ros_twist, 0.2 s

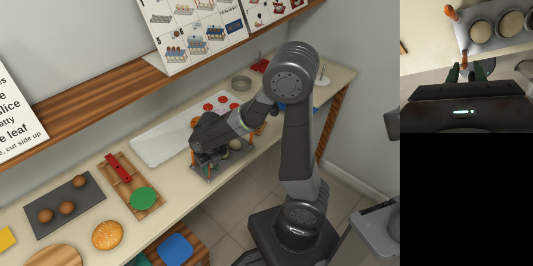R 337 204 77, 0 0 -100, 27 -96 0, 34. Base. Camera -302 415 935, 69 -19 -70, -32 -95 -5

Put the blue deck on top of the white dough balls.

twist: {linear: {x: -0.059, y: -0.110, z: 0.050}, angular: {x: 0.00, y: -0.01, z: -0.08}}
gripper: {position: 0.074}
cmd_vel: {linear: {x: 0.000, y: 0.000}, angular: {z: 0.00}}
